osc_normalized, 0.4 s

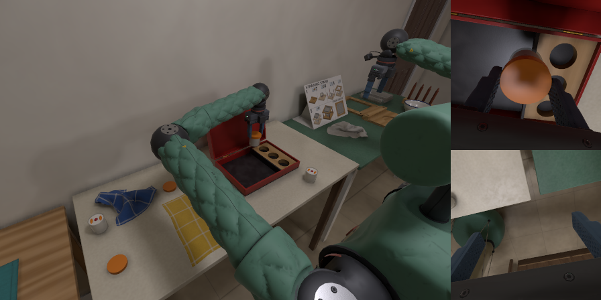R 473 -631 1166, 0 0 -100, 0 -100 0, 110. L 754 -208 955, -1 1 -100, -8 -100 -1, 59. Base. Camera 57 457 1531, 67 -47 -58, -57 -82 1

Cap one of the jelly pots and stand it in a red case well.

[-0.001, 0.002, 0.001, 0.000, 0.000, 0.000, -1.00, 0.001, -0.159, -0.027, 0.005, -0.005, 0.110, 0.10, 0.000, 0.000, 0.000]
